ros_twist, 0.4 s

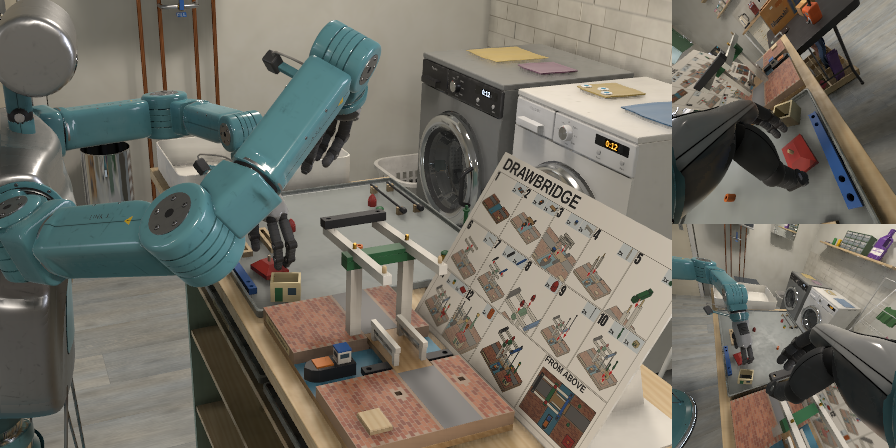R 507 -276 292, -27 27 -93, 71 71 0, 32, tips 15 23 124, 21 70 125, 4 70 125. L 500 -55 49, 0 0 -100, -25 97 0, 69, tips 15 -5 124, 21 -89 126, 4 -89 125. Base. Camera 117 -1331 673, 34 85 -39, 93 -37 1

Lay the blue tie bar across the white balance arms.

right_twist: {linear: {x: 0.000, y: 0.000, z: 0.000}, angular: {x: 0.00, y: 0.00, z: 0.00}}
right_gripper: {position: 0.032}
right_thumb: {thumb_x: 0.000, thumb_y: 0.000, thumb_z: 0.000}
right_index: {index_x: 0.000, index_y: 0.000, index_z: 0.000}
right_middle: {middle_x: 0.000, middle_y: 0.000, middle_z: 0.000}
left_twist: {linear: {x: -0.002, y: 0.000, z: -0.054}, angular: {x: 0.00, y: 0.00, z: 0.00}}
left_gripper: {position: 0.069}
left_thumb: {thumb_x: 0.000, thumb_y: 0.000, thumb_z: 0.000}
left_index: {index_x: 0.000, index_y: 0.000, index_z: 0.000}
left_middle: {middle_x: 0.000, middle_y: 0.000, middle_z: 0.000}
cmd_vel: {linear: {x: 0.000, y: 0.000}, angular: {z: 0.000}}
